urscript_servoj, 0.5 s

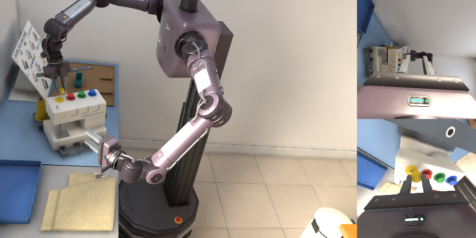R joints 94 15 -114 65 -67 28 16, 555 -64 264, -16 20 -97, -80 -60 1, 27. L joints 66 85 -115 82 56 57 7, 486 395 379, 56 -83 0, 0 -1 100, 32. Torso joints 874. Base. Camera 627 1388 1282, -33 -72 -61, -94 28 18
servoj([1.6453, 0.2597, -1.9914, 1.1261, -1.1662, 0.4841, 0.2707]) # right
rq_move(193) # right
servoj([1.1482, 1.4914, -2.0146, 1.4258, 0.9753, 0.9891, 0.1280]) # left
rq_move(180) # left
set_torso([0.874])
set_base([0.000, 0.000, 0.0000])

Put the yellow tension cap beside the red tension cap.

servoj([1.6072, 0.1902, -1.9974, 1.0263, -1.1473, 0.4951, 0.2792]) # right
rq_move(255) # right
servoj([1.1489, 1.4918, -2.0148, 1.4268, 0.9743, 0.9893, 0.1271]) # left
set_base([0.000, 0.000, 0.0001])
